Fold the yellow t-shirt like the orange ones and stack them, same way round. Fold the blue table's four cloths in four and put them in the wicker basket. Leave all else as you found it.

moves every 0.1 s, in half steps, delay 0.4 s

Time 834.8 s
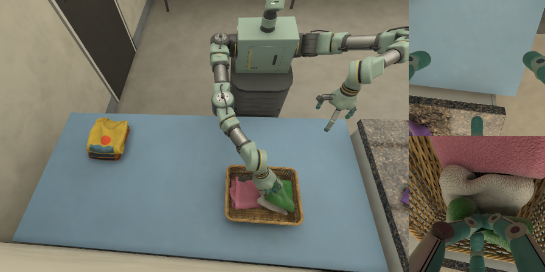C560 R548736313533592477558499582004t500501645i503509648m483510643e503682392 L616697378499600493450506586120t500568646i559466646m441466646e675641421

hold
hold
hold
hold
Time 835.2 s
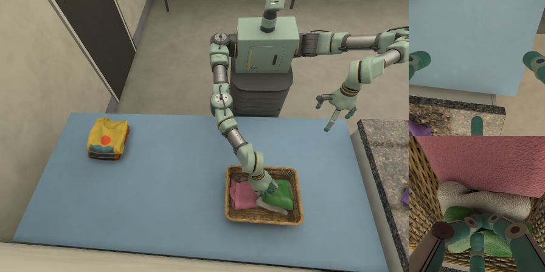C560 R544740313530593479558500582004t500501645i503509648m483510643e502683393 L616697378499600493450506586120t500568646i559466646m441466646e675641421

hold
R496498508
R495498510
hold
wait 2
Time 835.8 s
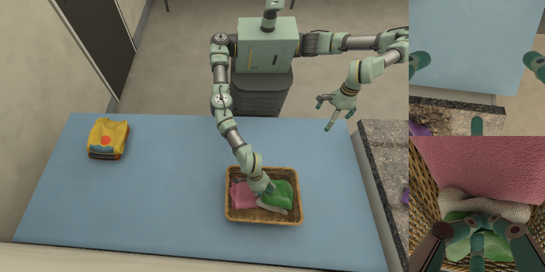C560 R543741313529593479558500582004t500501645i503509648m483510643e502684393 L616697378499600493450506586120t500568646i559466646m441466646e675641421

hold
R496498506499500503500
R493500505
R489502504500500504500
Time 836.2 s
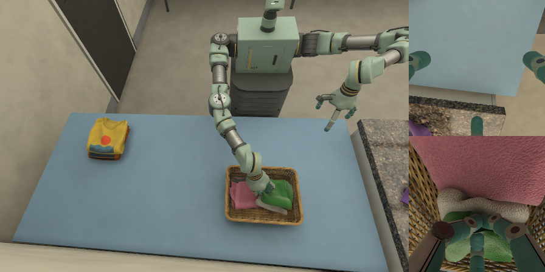C560 R542741314529593479558500582004t500501645i503509648m483510643e500684393 L616697378499600493450506586120t500568646i559466646m441466646e675641421

R487504505500500504500
R487506505500502504500
R487506505500502504500
hold
hold
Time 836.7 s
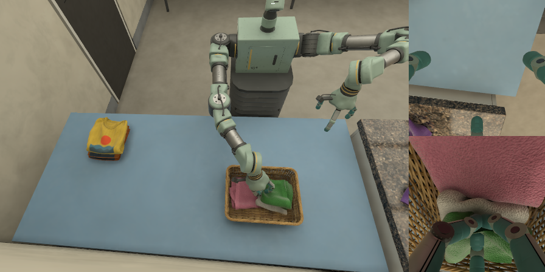C560 R542742314528594479558501582004t500501645i503509648m483510643e500684393 L616697378499600493450506587120t500568646i559466646m441466646e675641421

hold
hold
hold
Rt500528477i464472459
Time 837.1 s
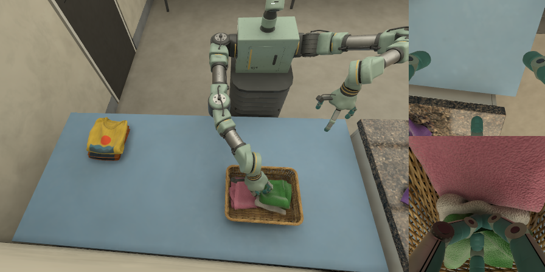C560 R540743314526594478558503581004t500501645i503509648m483510643e499684393 L616697378499600493450506586120t500568646i559466646m441466646e675641421

R496496506t500515487i476479474m519489488
Rt500487499i503495494m501499500
R493496505t500469502i524510499m488507504
R493496505t500465502i528512500m485511505
Rt500468500i528514501m484512504
R496496506t500485499i513505500m488508502
R496494506t500498500i504501500m491506501
